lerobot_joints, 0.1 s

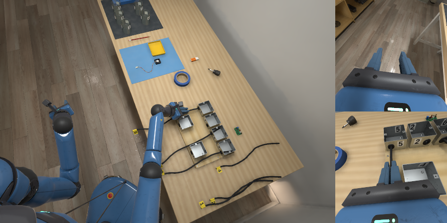R joints -27 45 44 -53 -69 -109, 762 -57 55, 65 -50 -57, -58 -81 5, 7. L joints 29 -5 141 -29 -87 -156, 378 506 161, 35 74 -57, 91 -42 0, 48. Torso joints 586. Base. Camera 278 -146 1048, 38 17 -91, 51 -86 6
{"right_j1.pos": -26.8, "right_j2.pos": 45.2, "right_j3.pos": 44.5, "right_j4.pos": -52.6, "right_j5.pos": -69.1, "right_j6.pos": -108.7, "right_grip.pos": 7, "left_j1.pos": 29.4, "left_j2.pos": -4.8, "left_j3.pos": 141.1, "left_j4.pos": -28.6, "left_j5.pos": -87.2, "left_j6.pos": -156.1, "left_grip.pos": 51, "t1.pos": 585.9, "forward.pos": 0.0, "left.pos": 0.0, "turn_left.pos": 0.0}

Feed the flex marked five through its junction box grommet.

{"right_j1.pos": -24.8, "right_j2.pos": 45.0, "right_j3.pos": 45.5, "right_j4.pos": -50.1, "right_j5.pos": -66.4, "right_j6.pos": -109.4, "right_grip.pos": 0, "left_j1.pos": 29.4, "left_j2.pos": -4.9, "left_j3.pos": 141.1, "left_j4.pos": -28.6, "left_j5.pos": -87.2, "left_j6.pos": -156.1, "left_grip.pos": 51, "t1.pos": 585.9, "forward.pos": 0.2, "left.pos": -0.2, "turn_left.pos": 0.0}
